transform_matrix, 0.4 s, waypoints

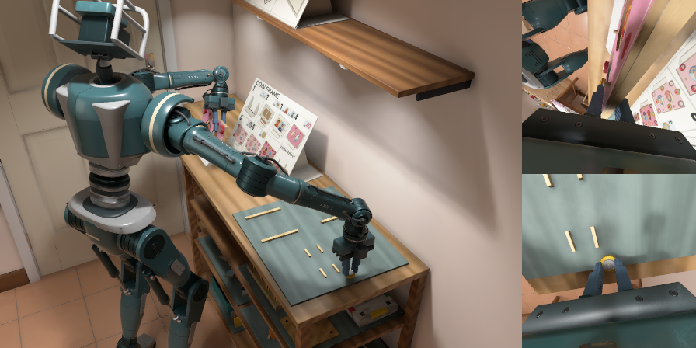R 154 -739 844, -1 1 -100, 86 -50 -1, 21. L 494 -25 947, -50 -28 -82, 81 -49 -32, 19. Base. Camera -864 -1101 1879, 70 45 -55, 54 -84 -1
right matrix: 0.504 0.864 -0.010 0.154 0.864 -0.504 0.011 -0.739 0.005 -0.014 -1.000 0.844; gripper: 0.021
left matrix: 0.313 0.810 -0.496 0.494 0.823 -0.492 -0.284 -0.025 -0.474 -0.319 -0.820 0.947; gripper: 0.019
base: 0.000 0.000 0.000

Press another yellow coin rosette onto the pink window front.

right matrix: 0.504 0.863 -0.012 0.154 0.864 -0.504 0.012 -0.739 0.004 -0.016 -1.000 0.888; gripper: 0.000
left matrix: 0.316 0.809 -0.496 0.494 0.821 -0.495 -0.283 -0.026 -0.475 -0.318 -0.821 0.950; gripper: 0.046
